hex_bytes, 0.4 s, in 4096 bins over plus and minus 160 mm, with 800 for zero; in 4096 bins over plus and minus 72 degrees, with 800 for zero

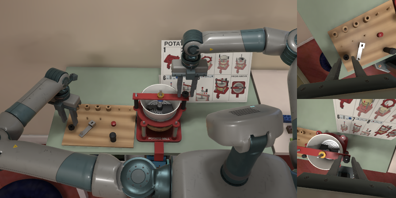R 162 916 813, 1 100 0, 100 -1 2, 41. L -325 1063 778, 0 100 0, 95 0 -32, 42. Base. Camera 1131, 1 76 65, 100 -1 0

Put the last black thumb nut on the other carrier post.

800800800800800800AED7F97F7848800800800ACC800800800
